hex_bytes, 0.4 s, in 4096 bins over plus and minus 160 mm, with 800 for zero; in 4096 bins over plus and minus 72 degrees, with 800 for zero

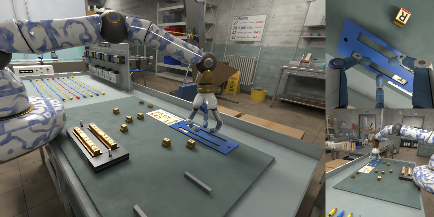R 175 308 597, 9 99 -10, -68 13 72, 44, tips 0 -30 133, 25 15 133, -26 15 133. Base. Camera 346, 2 35 94, 100 -4 0

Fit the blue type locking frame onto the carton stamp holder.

7FB82490F800800800B0B800800800800800800800800800800800800
